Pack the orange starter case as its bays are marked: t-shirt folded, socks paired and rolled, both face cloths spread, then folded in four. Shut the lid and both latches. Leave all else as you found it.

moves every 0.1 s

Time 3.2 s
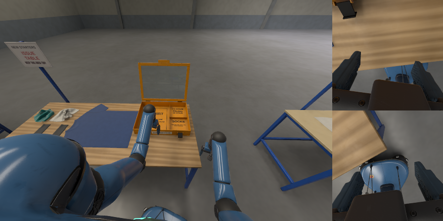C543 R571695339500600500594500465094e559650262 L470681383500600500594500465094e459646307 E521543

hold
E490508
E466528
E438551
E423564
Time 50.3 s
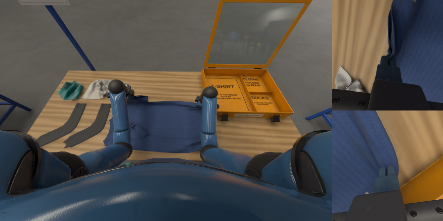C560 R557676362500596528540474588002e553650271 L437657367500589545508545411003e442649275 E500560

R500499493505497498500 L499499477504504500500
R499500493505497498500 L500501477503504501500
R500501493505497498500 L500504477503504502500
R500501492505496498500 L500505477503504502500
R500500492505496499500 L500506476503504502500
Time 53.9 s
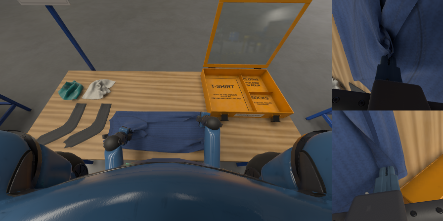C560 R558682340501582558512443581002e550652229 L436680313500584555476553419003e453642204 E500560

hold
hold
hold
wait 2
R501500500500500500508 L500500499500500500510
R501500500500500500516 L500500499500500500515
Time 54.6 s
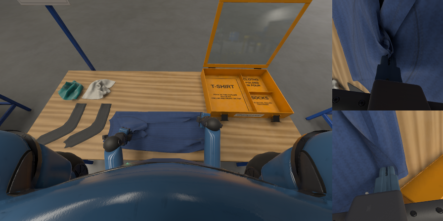C560 R558682340501582558511443581002e550652228 L436681313501584554477553418003e454642204 E500560

L500500499499500500500
R500500499499500500520 L500500499498500500518
R500499496 L500499497497500500500
R501498494499500500503 L500498495496500500504
R501498490 L500497492494500500500
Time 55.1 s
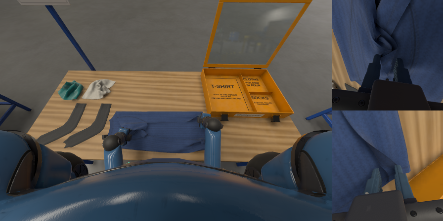C560 R559682338501582557511444582026e550651228 L436680311501587550477548416027e453643204 E500560

R500497486498500500500 L500496490492500500500
R500496483 L500495487490500500500
R501496483498500500500 L500495486489500500500
R501498488 L500497491493500500500
R500499496
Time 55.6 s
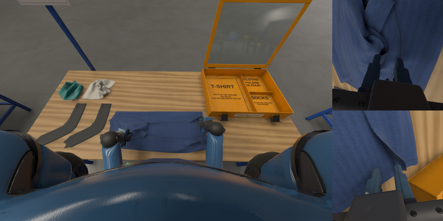C560 R559680331501584554511446583026e548650222 L436678305501593536477536409027e452645208 E500560

hold
hold
L500499500
R500496500e500496500 L500496500e500496501
R500489500e500489500 L500489500e500489501
R500482500e500482500 L500482500e500483501
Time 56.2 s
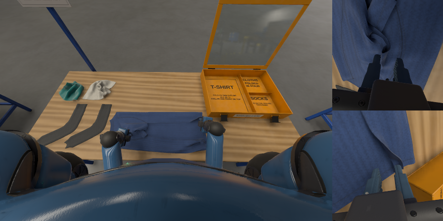C560 R559680331501584554511446583026e548650222 L436678305501593536477535409027e452645209 E500560

R500476500e500480501 L500476500e499480501
R500473500e500480502 L500474500e499480502
R500477500e500480501 L500477500e500480501
R500481500e500480500 L500480500e500480500
R500480500e500480500 L500480500e500480500
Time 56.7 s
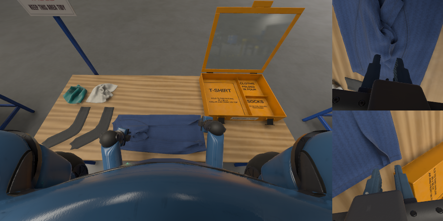C560 R559678331501584554511446583026e548651222 L436676305501593536477535409027e451646209 E500560

R500480500e500480500 L500481499e500480500
R500481500e500480500 L500481499e500480500
R500481500e500480500 L500481500e500480500
R500481500e500480499 L500481500e500480500
R500486500e499480498 L500486500e500479499
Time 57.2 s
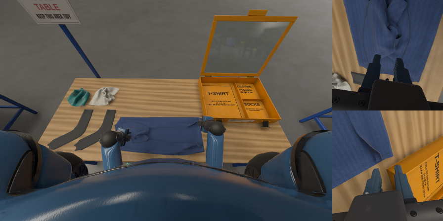C560 R559679331501584554511446583026e548651222 L436677305501593536477535409027e452646209 E500560

R500493500e499486498 L500493500e500486498
hold
hold
hold
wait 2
B500500496
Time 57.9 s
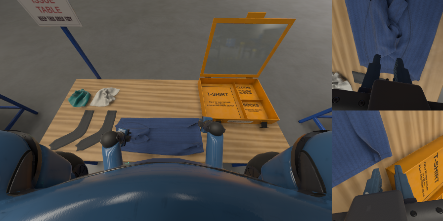C560 R559680331501584554511446583026e548650222 L436678305501593536477535409027e452645209 E500560

B498502488
R500500500 B496503478
B494504469
B493506460
B492507451
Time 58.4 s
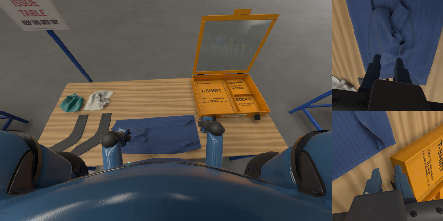C560 R559680331501584554511446583026e548650222 L436678305501593536477535409027e451645208 E500560

B491508443
L499500500 B489509437
B488510432
B488511427
B488511423
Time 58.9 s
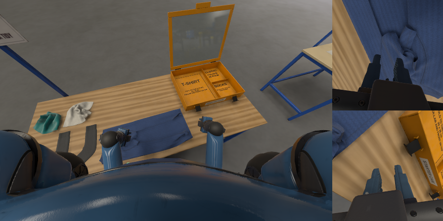C560 R559680331501584554511446583026e548650222 L436678305501593536477535409027e452645209 E500560

B487511421
B487511421
B487512422
B487511423
B487511426
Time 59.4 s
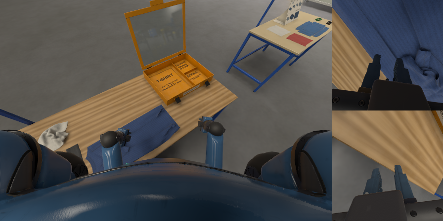C560 R559680331501584554511446583026e548650222 L436678305501593536477535409027e452645209 E500560

B488510430
B489509435
B491508442
B492507449
B493506457
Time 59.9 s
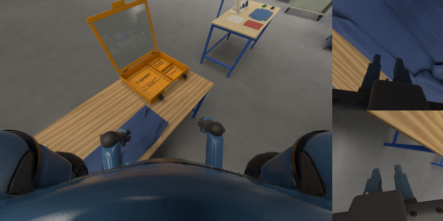C560 R559680331501584554511446583026e548650221 L436678305501593536477535409027e451645209 E500560

B494505466
B495504476
B497502485
hold
hold
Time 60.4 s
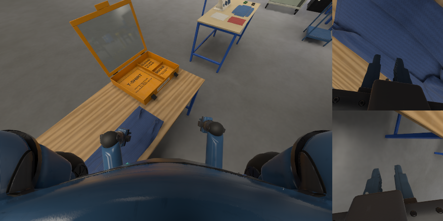C560 R559680331501584554511446583026e549650222 L436678306501593536477536409027e452645209 E500560

R498501501499500500507 L501500504499500500507 B500500500
R482501503493502500500 L501502517496502500500
R466500505487504500513 L500504531492504500512
R459501508485506501500 L500505539490505500500
R460504508485506501510 L501505540490505501505
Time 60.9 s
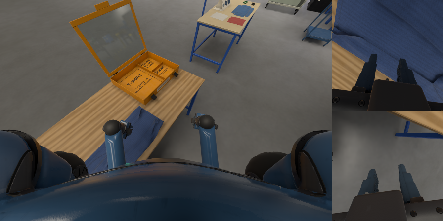C560 R547681333503591541517459590039e553652234 L436680317502596527472526408039e447651228 E500560

R461504507486506501500 L501506538491505501500
R462504505487506502504 L501507535492505501504
R464504504488505503500 L501507532493505501500
R465505504489505503504 L501508531493505501503
R466507505490506502500 L501509531494505501500
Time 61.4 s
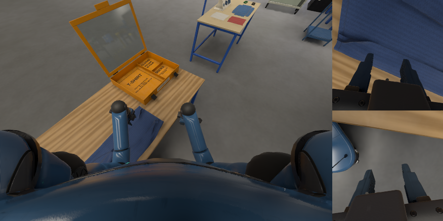C560 R528683335503598520526480594051e549653254 L437683334502599512464512408051e443653255 E500560

R467508506491506502500 L501510531494505501500
R468508505492506502500 L500511530495505501500
R469509504493506502503 L500511529496504501504
R470509504494506503500 L500511527497504501500
R472509504496506502500 L501512526498505500500
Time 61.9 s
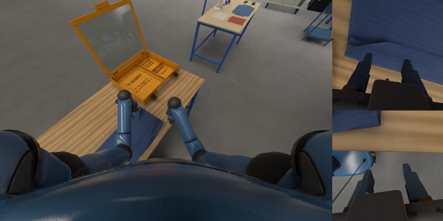C560 R510688338502600504538496592054e541650267 L437690351500600502456502410055e442649274 E500560

R472510503498506501500 L501512525499505500500
R472511503499506501500 L500512524500504500500
R474513503499506501500 L499514523500504500500
R476515504500506501500 L500515522500504500500
R477519503500506501500 L500516521501504500500
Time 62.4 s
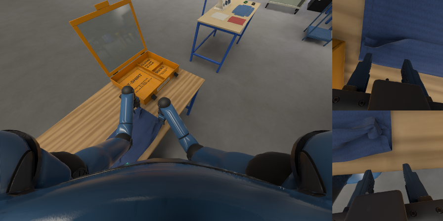C560 R495695340500600500549500587054e535648273 L437697364500600499448499415055e442644286 E500560

R478522503500506500500 L500518520501504500500
R479525502500505500500 L500520519501503500500
R482524502500505501500 L499519516500503500500
R489515501 L499511510
R496504500501501500500
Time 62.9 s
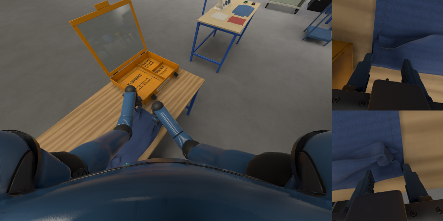C560 R484707341500600499557501582054e530645277 L437707374500600499442499418055e441639296 E500560

hold
R501499499
hold
hold
R500503500 L499504500
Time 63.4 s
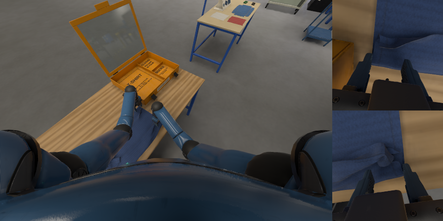C560 R484707342500600500558500582054e530646277 L437707375500600500442500418055e441639296 E500560

R501506499 L499507500
R501507498 L498507500501500500500
R501507498 L498507500
R502508497 L498508499
R502507498500501501500 L499507500
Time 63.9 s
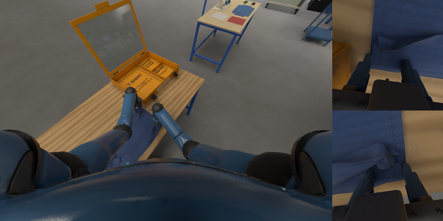C560 R484711341500600500557500582054e531646276 L436712375500600500442500418055e441639296 E500560

R501504499
R500501500500500500500 L500501500
hold
hold
hold
hold
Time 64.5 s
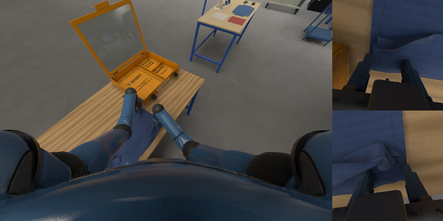C560 R485712340500600500558500581054e531646276 L436713375500600500442500418055e441639296 E500560

R500501500 L500500500
R500502500 L500501500
R500503500 L500502500
R500504500
R500505499 L500501500
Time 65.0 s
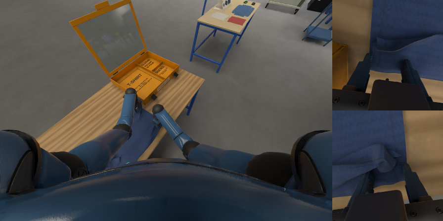C560 R485714341500600500558500581054e531646276 L436713375500600500442500418055e441638296 E500560

R500505499 L500502500
hold
R500504500 L500502501
R500503499499500500495 L499502500500500501494
R499503498 L499502499
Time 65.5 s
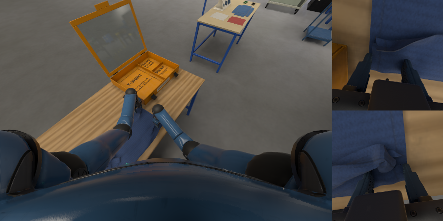C560 R484714341500600500558500581054e530646276 L436714375500600501442500418055e441638297 E500560

R499504497499500500490 L499503498500500500490
R498504497 L498502497
R498504497500500500494 L498502497500500500493
R498504496 L498503498
R499504496499500501494 L498503498500500500495
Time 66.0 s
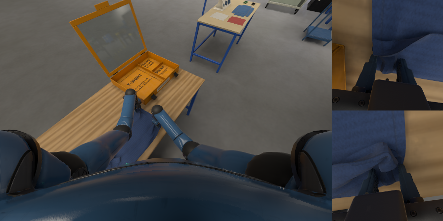C560 R483714340500600501558499581034e530646276 L435714374500600501442501418034e440639296 E500560

R499504496 L497503497
R499504497499500500494 L498503497499500500494
R499505496 L498503497
R499505497499500500494 L498503498500500500494
R499504496 L498503497
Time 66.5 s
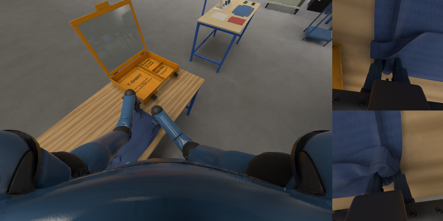C560 R483714339499600500558500581023e530646275 L434714373500600501442500418022e440640294 E500560

R499505496499500500494 L498503497500500500495
R499505496 L498503497
R499504496499500500493 L498503497499500500494
R498504496 L497504497
R498505496499500500493 L498504497499500500494
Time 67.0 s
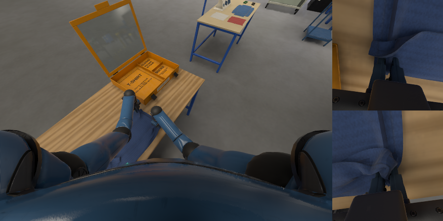C560 R482714337499600500558500581009e530647275 L433714372500600501442500418008e440641293 E500560

R498505496500500500493 L498504496500500500494
L497504496
R499504496499500500500 L497504496
R498504496
L498504497
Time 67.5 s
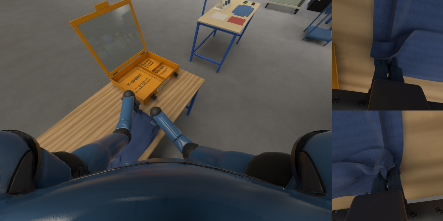C560 R481714336500600500558500582008e530647274 L432714371500600502442501418008e439641292 E500560

hold
hold
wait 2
R499498497 L498498497
R498492495500500500500 L496492495
R497488495 L496487495
